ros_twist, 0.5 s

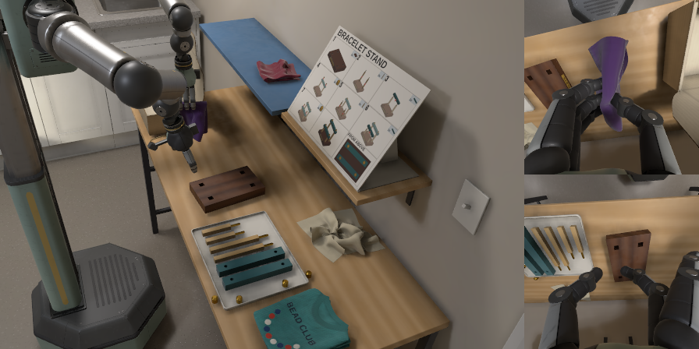R 375 -307 206, 26 0 -97, -3 100 -1, 26, tips 0 -23 145, 23 101 131, 0 21 147, -23 100 132. L 453 9 233, 1 0 -100, 26 96 1, 0, tips 0 6 143, 23 -15 146, 0 -12 147, -23 -14 146. Base. Camera 81 -1495 1113, 33 72 -61, 92 -39 3

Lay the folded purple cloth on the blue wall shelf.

right_twist: {linear: {x: -0.005, y: -0.001, z: 0.002}, angular: {x: 0.00, y: 0.00, z: 0.00}}
right_gripper: {position: 0.026}
right_thumb: {thumb_x: 0.000, thumb_y: 0.000, thumb_z: 0.000}
right_index: {index_x: 0.000, index_y: 0.000, index_z: 0.000}
right_middle: {middle_x: 0.000, middle_y: 0.000, middle_z: 0.000}
right_ring: {ring_x: 0.000, ring_y: 0.000, ring_z: 0.000}
left_twist: {linear: {x: -0.005, y: 0.000, z: 0.002}, angular: {x: 0.00, y: 0.00, z: 0.00}}
left_gripper: {position: 0.000}
left_thumb: {thumb_x: 0.000, thumb_y: 0.000, thumb_z: 0.000}
left_index: {index_x: 0.000, index_y: 0.000, index_z: 0.000}
left_middle: {middle_x: 0.000, middle_y: 0.000, middle_z: 0.000}
left_ring: {ring_x: 0.000, ring_y: 0.000, ring_z: 0.000}
cmd_vel: {linear: {x: 0.061, y: -0.001}, angular: {z: 0.005}}
